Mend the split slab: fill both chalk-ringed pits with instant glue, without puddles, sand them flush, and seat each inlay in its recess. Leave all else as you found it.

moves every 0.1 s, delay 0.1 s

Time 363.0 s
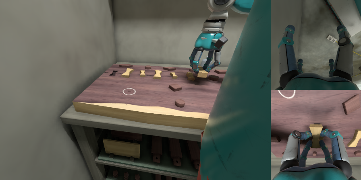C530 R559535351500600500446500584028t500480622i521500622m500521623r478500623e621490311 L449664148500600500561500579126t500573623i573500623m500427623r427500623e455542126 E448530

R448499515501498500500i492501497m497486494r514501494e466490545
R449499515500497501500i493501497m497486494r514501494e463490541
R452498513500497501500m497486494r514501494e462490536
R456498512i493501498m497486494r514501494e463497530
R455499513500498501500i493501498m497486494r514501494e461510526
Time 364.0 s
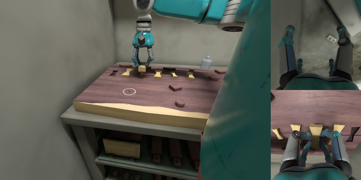C530 R504535366500600500439500580028t500480622i521500622m500521623r478500623e577490348 L449664148500600500561500579126t500573623i573500623m500427623r427500623e455542126 E448530

R448498515500497500500i493501498m496486494r514501494
R448499515i494501498m496486494r514501494
R453501513501498501500i493501498m496486494r514501494
R462504510501498501500i493501498m496486494r514501494
R476504506t499507497i494501498m496486494r514501494
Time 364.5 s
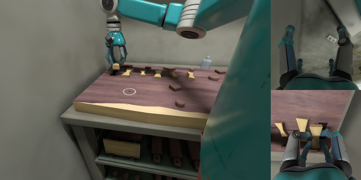C530 R477535374500600500436501577028t500480622i521500623m500521623r478500623e547495351 L449664148500600500561500579126t500573623i573500623m500427623r427500623e456542126 E448530

R491502502i494501498m496486494r514501494
Ri494501498m496486494r514501494
R501499500i494501498m496486494r514501494
Ri494501498m496486494r514501494
Ri494501498m496486494r514501494
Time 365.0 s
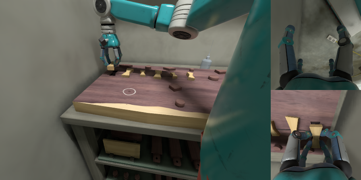C530 R472537375500600500435500576028t500480622i521500623m500521623r478500623e540495351 L449664148500600500561500579126t500573623i573500623m500427623r427500623e456542126 E448530

Ri494501498m496486494r514501494
Ri494501498m495486494r514501494
Ri494501498m495486494r514501494
Ri494501498m495486494r514501494
Ri494501498m495486494r514501494
Ri494501498m495486494r514501494
Ri494501498m495486494r514501494
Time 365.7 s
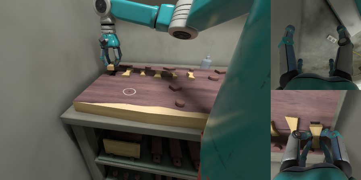C530 R472537375500600500435500576028t500480622i521500623m500521623r478500623e540495351 L449664148500600500561500579126t500573623i573500623m500427623r427500623e456542126 E448530

Ri494501498m495486494r514501494
R501499499i494501498m495486494r515501494
Ri494501498m495486494r515501494
Ri494501498m495486494r515501494
Ri494501498m495486494r514501494
R501499500i494501498m495486494r514501494
R502506501499500500500i494501498m495486494r514501494
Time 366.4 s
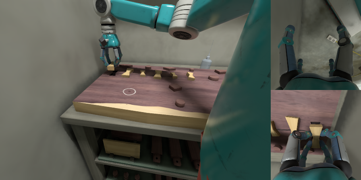C530 R473537375500600500435500576028t500480622i521500623m500521623r479500623e540495351 L449664148500600500561500579126t500573623i573500623m500427623r427500623e456542126 E448530

R503513502i494501498m495486494r515501494
R502513501499499501500i494501498m495486494r515501494
R500509500i494501498m495486494r515501494
R500504499500500500500i494501498m495486494r515501494
Ri494501498m495486494r515501494
